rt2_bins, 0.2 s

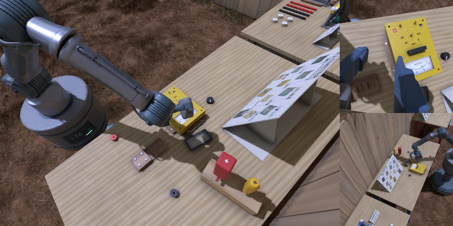R 476 350 80, -39 25 -89, 50 87 3, 65. Base. Camera 837 185 697, -49 25 -84, 62 78 -13

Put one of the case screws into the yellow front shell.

0 134 95 124 152 171 77 183 128 128 128
